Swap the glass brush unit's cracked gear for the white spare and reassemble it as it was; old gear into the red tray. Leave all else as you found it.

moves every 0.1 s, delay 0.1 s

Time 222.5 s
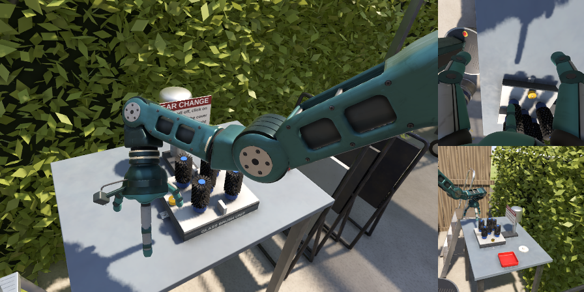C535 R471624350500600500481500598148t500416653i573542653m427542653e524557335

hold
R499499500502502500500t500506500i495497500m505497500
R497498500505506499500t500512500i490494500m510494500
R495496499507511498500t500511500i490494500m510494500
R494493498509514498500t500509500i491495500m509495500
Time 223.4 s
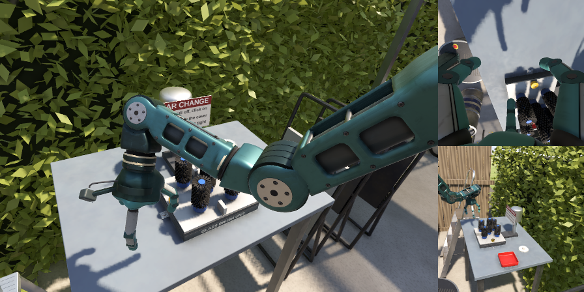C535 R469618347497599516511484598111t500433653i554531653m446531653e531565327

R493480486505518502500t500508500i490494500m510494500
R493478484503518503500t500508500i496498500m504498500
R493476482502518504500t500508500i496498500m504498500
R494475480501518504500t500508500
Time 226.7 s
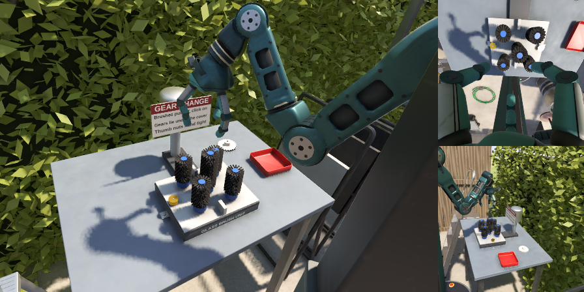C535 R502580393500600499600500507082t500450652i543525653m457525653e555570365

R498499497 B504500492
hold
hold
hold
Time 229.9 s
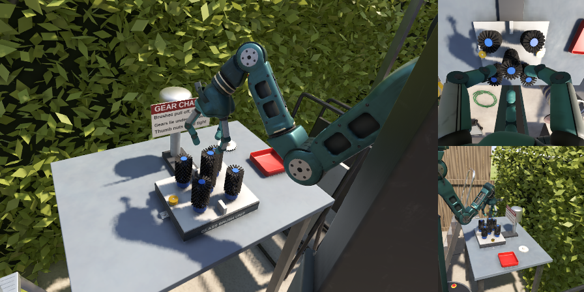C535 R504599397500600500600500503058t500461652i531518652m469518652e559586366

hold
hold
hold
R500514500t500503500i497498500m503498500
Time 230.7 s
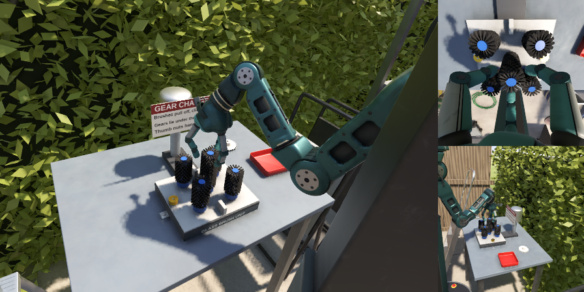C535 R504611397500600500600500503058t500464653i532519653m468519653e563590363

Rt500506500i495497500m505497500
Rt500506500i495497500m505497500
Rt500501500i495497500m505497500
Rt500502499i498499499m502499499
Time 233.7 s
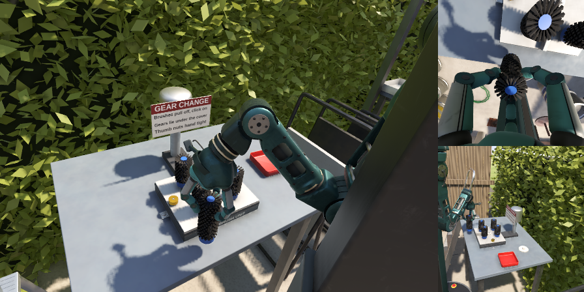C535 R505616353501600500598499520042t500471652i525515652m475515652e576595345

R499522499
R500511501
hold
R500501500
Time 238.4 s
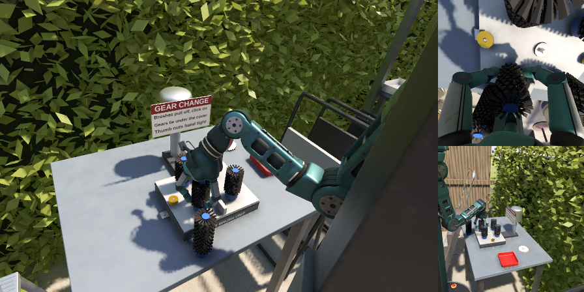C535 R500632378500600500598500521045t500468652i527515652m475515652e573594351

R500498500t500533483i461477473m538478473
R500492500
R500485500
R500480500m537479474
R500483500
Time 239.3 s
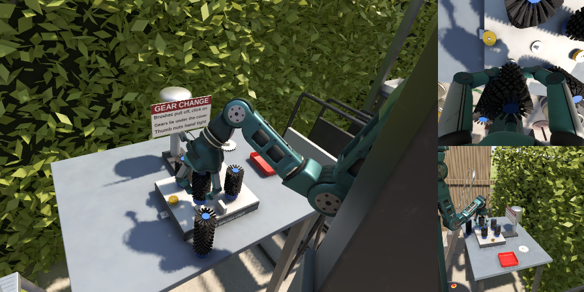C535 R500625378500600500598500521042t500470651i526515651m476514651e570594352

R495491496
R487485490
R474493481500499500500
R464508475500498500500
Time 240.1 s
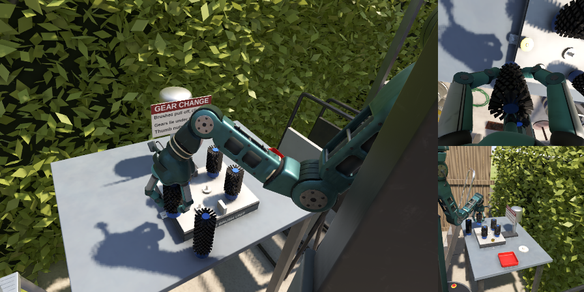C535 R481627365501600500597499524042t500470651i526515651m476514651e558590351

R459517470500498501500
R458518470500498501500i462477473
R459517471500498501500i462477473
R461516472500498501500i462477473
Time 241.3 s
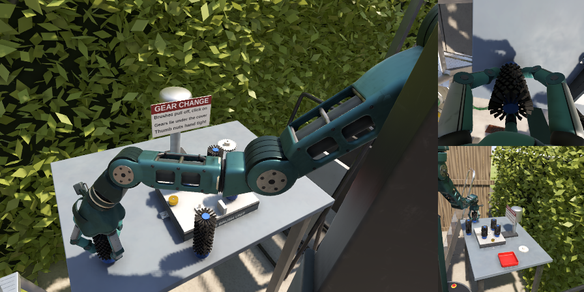C535 R448641342500600501596499529042t500470651i526515651m476514651e530574344

R500503500i463476473e501504500
R500502500i463476473e501505500
Ri463476473
Ri463476473
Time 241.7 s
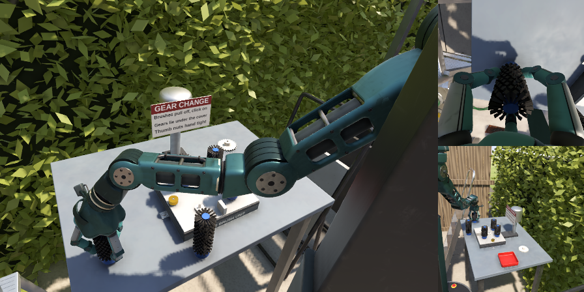C535 R448642342500600501596499529042t500470651i526515651m476514651e531575344

Ri463476473
R500500500i463476473
Ri463476473
R500493500i463476473
R500483500i463476473
R501488500i463476473
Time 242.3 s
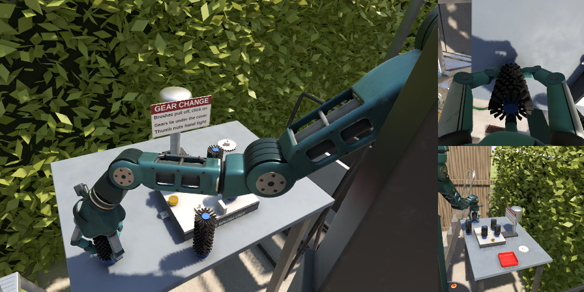C535 R448641342500600501596499529042t500470651i526515651m476514651e531575344

R501505500i463476473
R500516500i463476473
R499516500i463476473
R500511500i463476473
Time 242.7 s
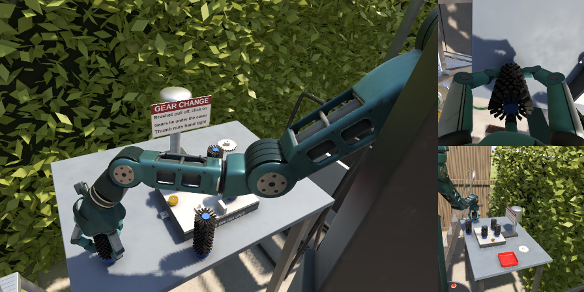C535 R448642342500600501596499529042t500470651i526515651m476514651e530575344

Ri463476473
Ri463475474
R501501500i463475473
Rt500531485i464476476m535479476
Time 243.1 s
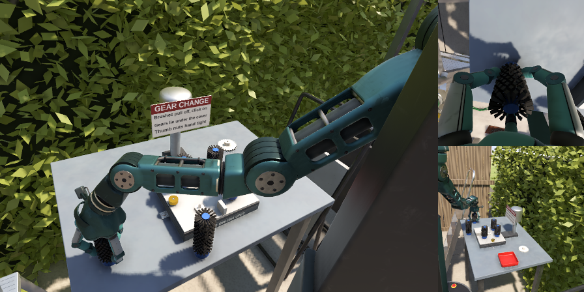C535 R448644342500600501596500529042t500470651i526515651m476514651e530575345

Rt500516494i481487491m519489491
Rt500499500i499500500m501500500
Ri501500500m499500500
Rt500499500i501501500m499501500
R500501500t500499500i501501500m499501500
Rt500497500i502501500m498501500
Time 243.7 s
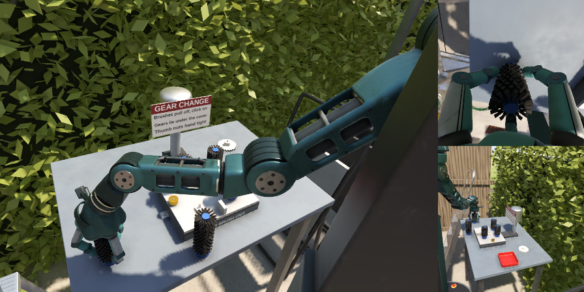C535 R448644342500600501596500529047t500467652i528516652m474515652e530575345

Rt500490500i509505500m490506500
Rt500486500i512507500m486508500
R500497500t500490500
R500493500
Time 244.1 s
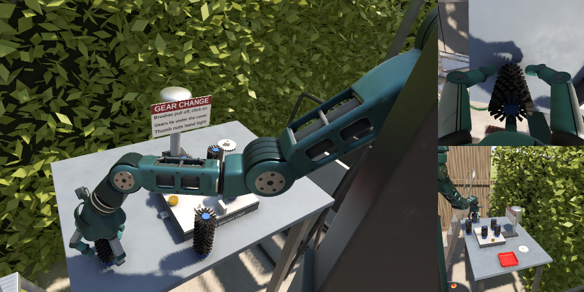C535 R448645342500600501596499529065t500458652i535520652m466520652e530575345

R500486500t500499501m498501501
R500476500
R500464500
R500454500
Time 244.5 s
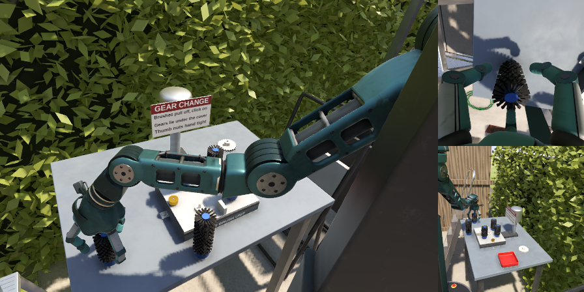C535 R448639342500600501596500529077t500453653i540523652m460523653e531576344

R506454509
R514462522500499500500
R521474535499498500500
R526484543
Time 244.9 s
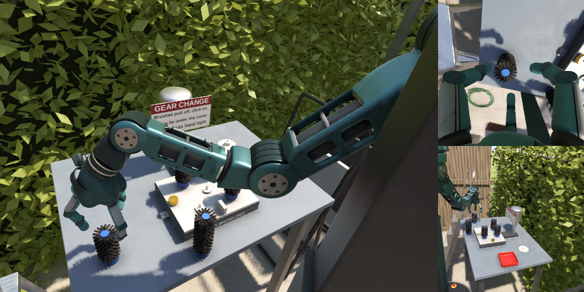C535 R452619348499600501595501530077t500453653i540523652m460523653e534578348

R528490546500498499500
R528492546500498499500
R527492545500498499500
R527491545500498499500
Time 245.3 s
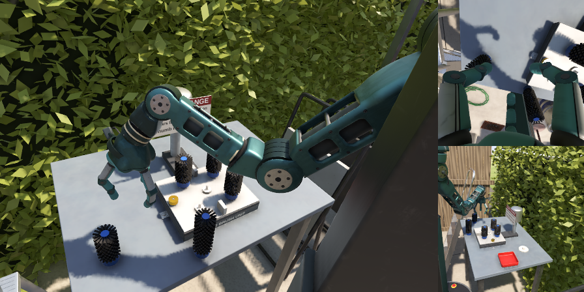C535 R463615365499600501595501532076t500453653i540523652m460523653e540581355

R527491545500498499500
R528491546500498499500
R527491546
R527491545500498500500
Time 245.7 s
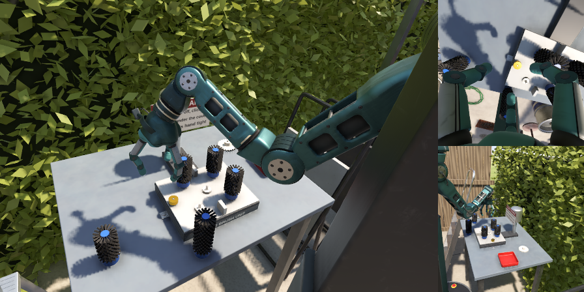C535 R475611384500600500594500535076t500453653i540523652m460523653e545583364

R523496538
R517504528500499499500
R510506515
R503504505
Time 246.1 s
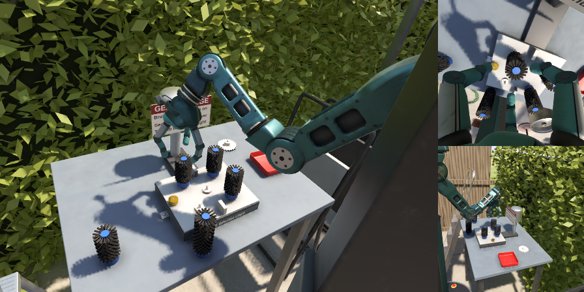C535 R485610400499600500593501537076t500453653i540523652m460523653e549582371

R500501500
hold
hold
hold
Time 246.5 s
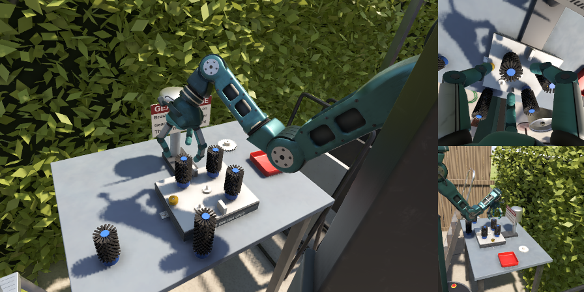C535 R486611401500600500593500537076t500453653i540523652m460523653e549582372

R500512501t500504500i497498501m503498500
R500526501t500505500i496498501m505497500
R501536500t500505500
R500539500t500506500i495497500m505497500
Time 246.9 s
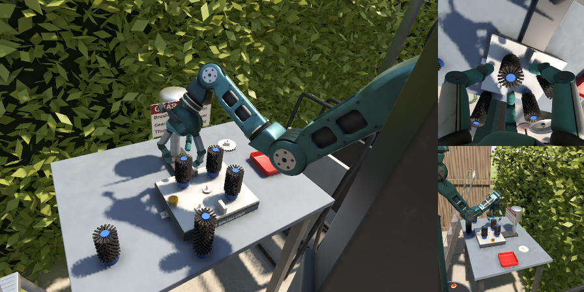C535 R486618402500600500593500537070t500457653i538522653m463521653e551583371

R500536500t500506500i495497500m505497500
R501529500t500506500i495497500m505497500
R501516500t500506500i495497500m505497500
R500505500t500506500i495497500m505497500
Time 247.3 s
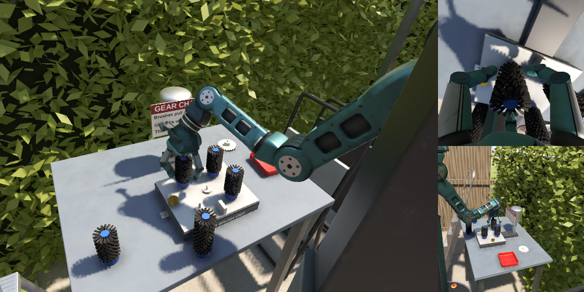C535 R486632402500600500593500537056t500464653i532519653m469518653e553586369

Rt500506500i495497500m505497500
Rt500501500i495497500m505497500
R500500500i495497500m505497500
Rt500508497i492495497m508495497
Rt500522491i477486488m524486487
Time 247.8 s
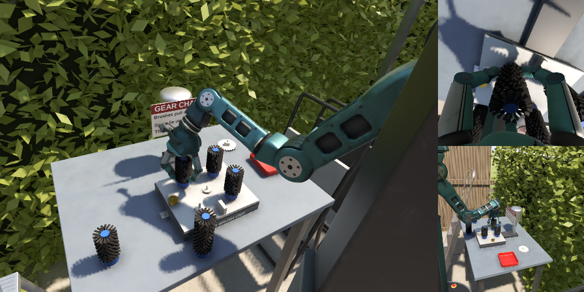C535 R486632402500600500593500537046t500468653i527516653m473515653e554586368

Rt500533484i464479476m537479475
Rt500535482i461477472m540477471
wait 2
R501498500
R500492500
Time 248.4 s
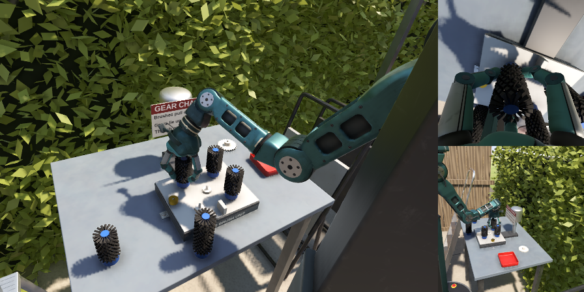C535 R486632401500600500593500537042t500471652i526515652m475515652e554586368

R500485500
R500478500
R501482500
R501490500
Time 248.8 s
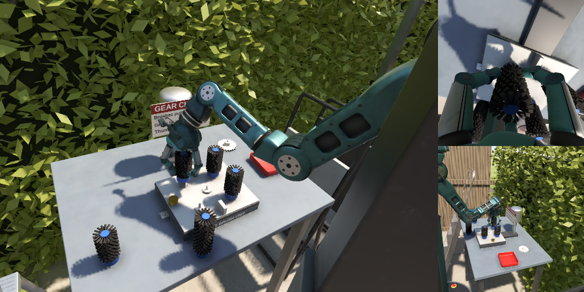C535 R486626401500600500593500537042t500471652i526515652m475515652e553585369

R500496500
hold
hold
R498500486
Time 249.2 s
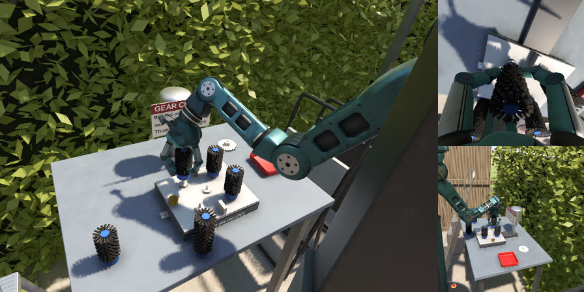C535 R486625402500600500593500537042t500471652i526515652m475515652e553585369

R496501470
R494502456
R492502448
R491502445
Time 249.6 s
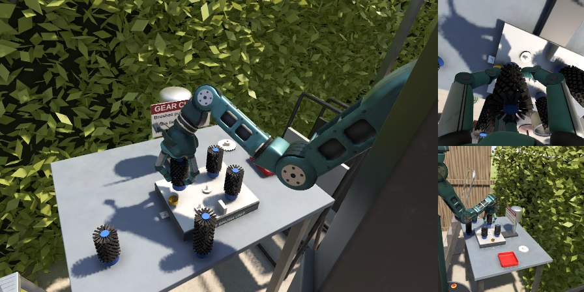C535 R483626388500600500593500537042t500471652i526515652m475515652e554587364

R492502445
R492502445
R492503445
R492510448
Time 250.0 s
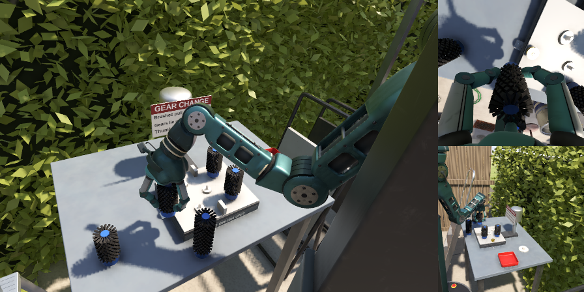C535 R479627364500600500593500537042t500471652i526515652m475515652e555590353

R493519453
R496531468
R498537484
R499532495
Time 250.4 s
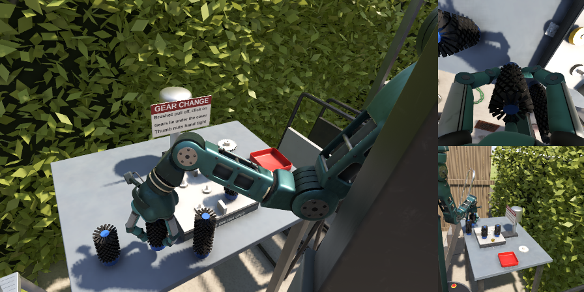C535 R476637347501600500593499537042t500471652i526515652m475515652e556591346

R500521499
R501511501
R501503501500500501500
hold
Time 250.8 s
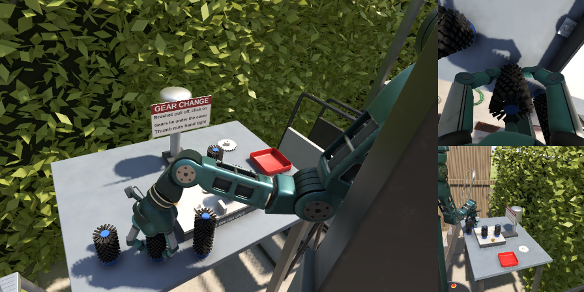C535 R476644347500600500593500537042t500471652i526515652m475515652e558592346

R500501500
hold
Rt500526488i469482481m531481481
Rt500509497i488493496m512493496
R501500500t500499500i500500501m500500501
Rt500499500i501500500m499500500
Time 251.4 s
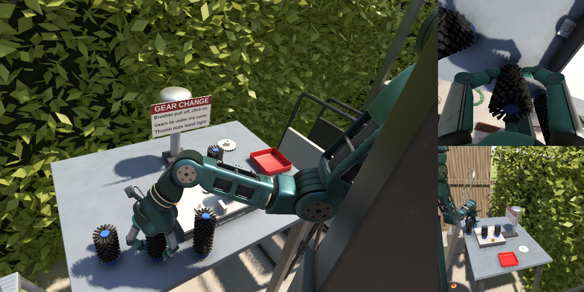C535 R476644347500600500593500537044t500470652i526515652m474515652e558592346

Rt500499500i501501500m499501500
Rt500499499i501501499m499501499
Rt500495500i504503500m495503500
Rt500488500i511506500m489506500
Rt500487501i512507500m488507500
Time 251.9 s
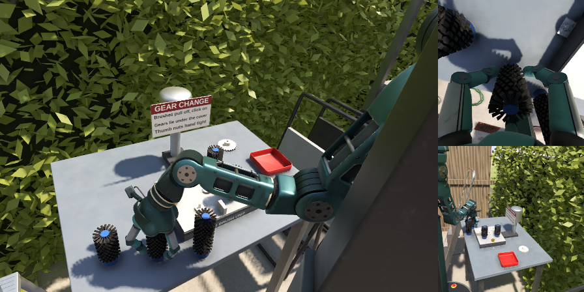C535 R476645347500600500593500537053t500465652i530517652m470517653e558592346

R500496500t500491500
R500491500i504502500
R499482500
R499471500
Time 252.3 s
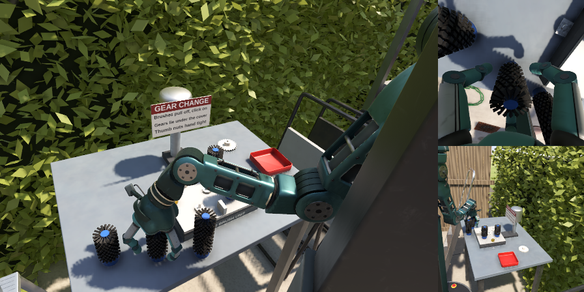C535 R476642347500600500593500537076t500454652i540523652m460523652e558592346

R500459500
R501451501
R506449506500501500500
R514454514500502499500
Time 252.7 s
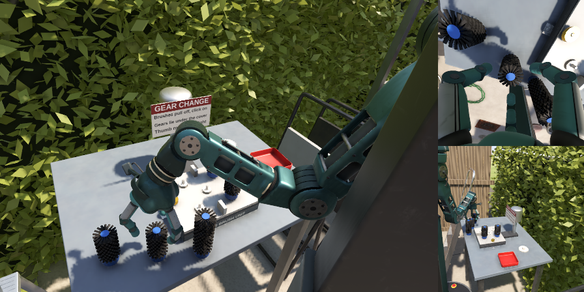C535 R476624347499600500593501537076t500454652i540523653m460523652e555591346

R524468524500504499500
R532481533500505499500
R537491537500506499500
R538494538500506499500
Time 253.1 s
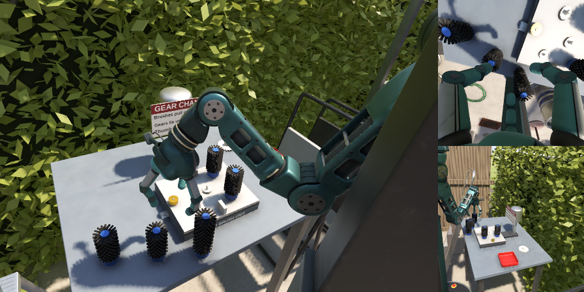C535 R488612358499600500595501531076t500454652i540523653m460523652e557591349

R538496538500506499500
R538496538500506499500
R538496539500506499500
R538496539500506499500
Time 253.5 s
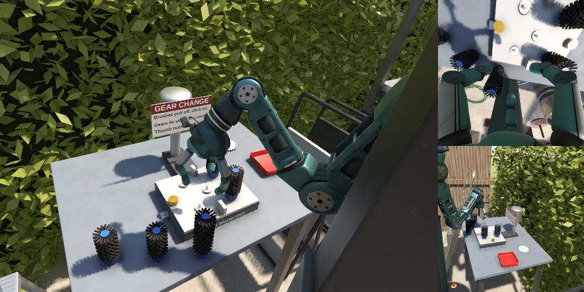C535 R506610376500600500598500521076t500454652i540523653m460523652e568594354

R537496538500506500500
R535497536500506500500
R527503528501505499500
R518508518501503499500
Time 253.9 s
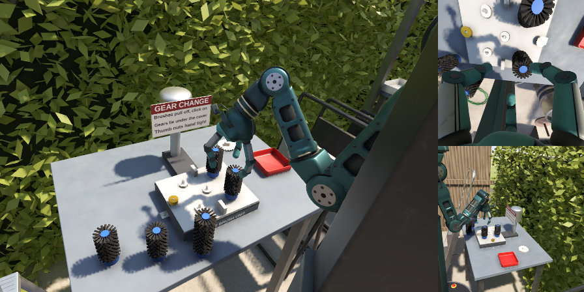C535 R520608389499600500599501514076t500454652i540523653m460523652e572594357

R509507509
hold
hold
hold
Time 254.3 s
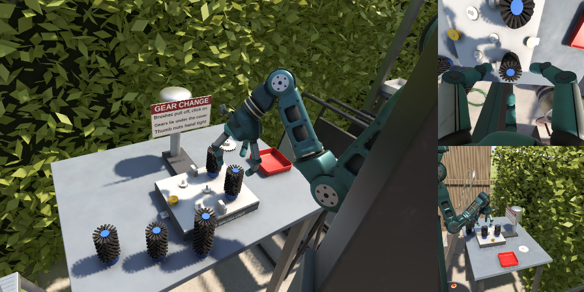C535 R524611393500600500599500512076t500454652i540523653m460523652e575595357

hold
R500512500t500503500i498499500m502499500
R500526500t500505500i496497500m504498500
R500536500m504498500
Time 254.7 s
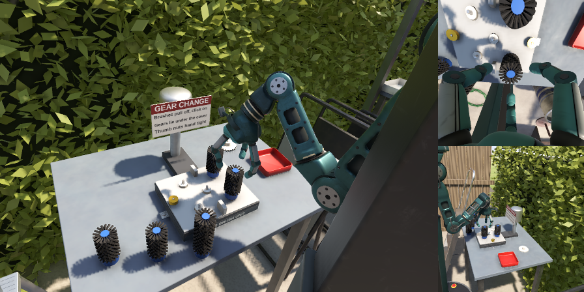C535 R523614393500600500599500512074t500455652i539523653m460523652e576595356

R500539500t500505500i496497500m504497500
R501536500500500500500t500505500i496497500m504497500
R501529500t500505500i495497500m504497500
R500516500t500505500i495497500m504497500
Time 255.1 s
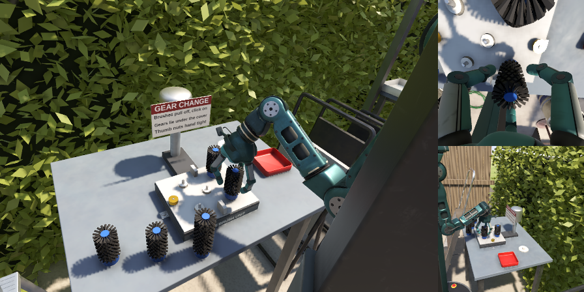C535 R523631393500600500599500512061t500462652i533519653m466520653e582597349

Rt500505500i495497500m504497500
Rt500504500i495497500m504497500
Rt500504500i495497500m504497500
R500500500t500504500i495497500m504497500
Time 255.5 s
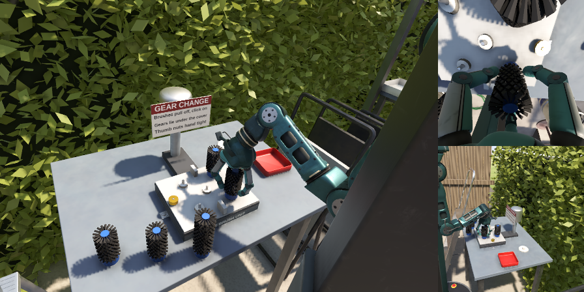C535 R523632393500600500599500512050t500467652i528516653m470517653e582597348

Rt500499500i495497500m504497500
Rt500499500i500500499m504497500
Rt500508498i491495497m508495497
Rt500522492i475486487m524486488
Rt500532485i462478475m536479476
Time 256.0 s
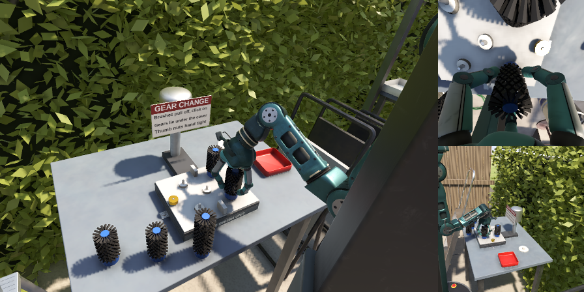C535 R523632393500600500599500512044t500468652i526515652m474515653e582597348

Rt500534482i460477471m539477472
R500498500
R500492500t500533483
R500485500
R500481499
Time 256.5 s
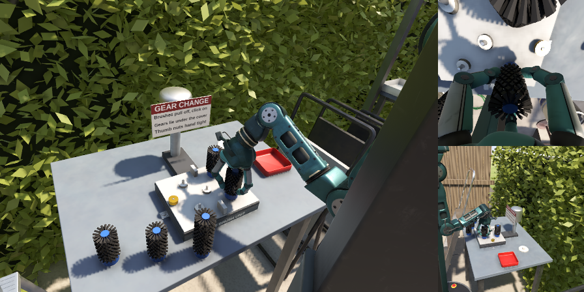C535 R523632393500600500599500512042t500470652i524514652m475515652e582597349

R500483499
R500489500
hold
hold
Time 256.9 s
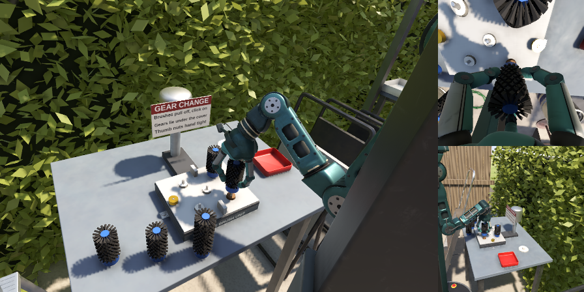C535 R523625393500600500599500512042t500470652i524514652m475515652e580596350

hold
R508496502500502500500
R518495505500504500500
R530502509500507500500
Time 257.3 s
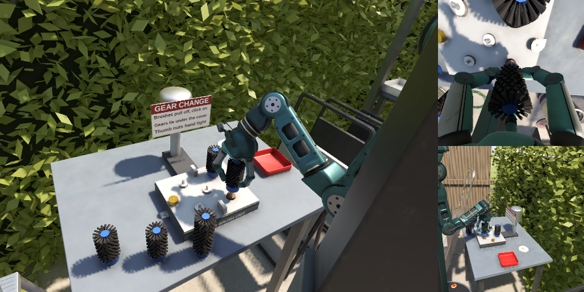C535 R524624393500600500599500511042t500470652i524514652m475515652e581596350

R540510511500509500500
R545515512500510500500
R545515512500510500500
R543517513501509500500
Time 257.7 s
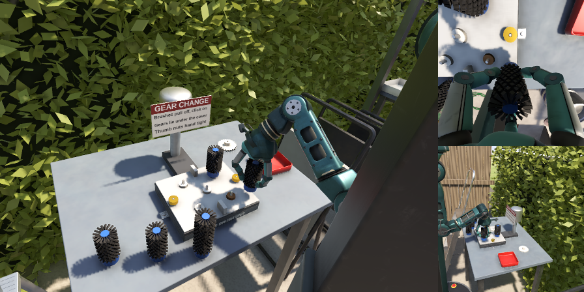C535 R540628397499600500600501499042t500470652i524514652m475515652e587597344

R540521512501509499500
R528526508500506499500i460479472m539478473
R514528504500503499500i460479472m539478473
R504524501i460479472m539478473
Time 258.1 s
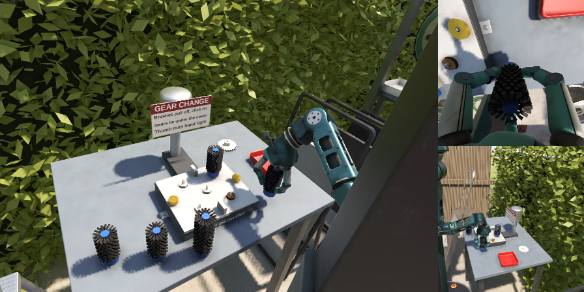C535 R556637401499600500599501487042t500470652i524514652m475515652e589597337

R501517500i460479472m539478473
R500509500i460479472m539478473
Ri460479472m539478473
Ri460479472m539478473
